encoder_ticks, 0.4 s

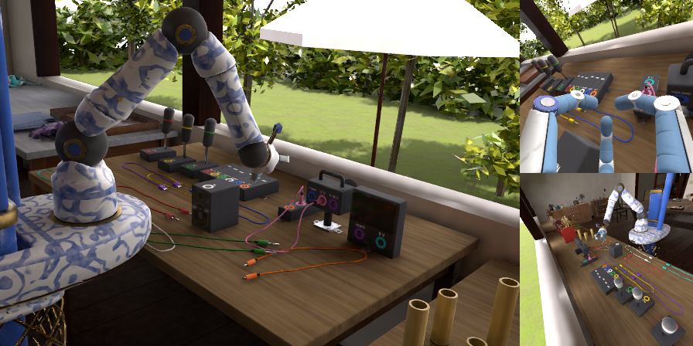R joints 43 36 12 120 98 57 -12, 579 -70 960, 75 56 -34, 12 -64 -76, 27, tips 0 -22 133, 18 11 132, -19 11 133. Torso joints 513. Base. Camera -429 -1058 1376, 67 68 -31, 72 -69 5
2533,2456,2183,3419,3163,2697,1915,27,0,-22,133,18,11,132,-19,11,133,513,0,0,2048

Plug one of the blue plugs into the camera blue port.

2360,2372,2224,3418,3055,2502,2172,27,0,-22,133,18,11,132,-19,11,133,513,0,0,2048
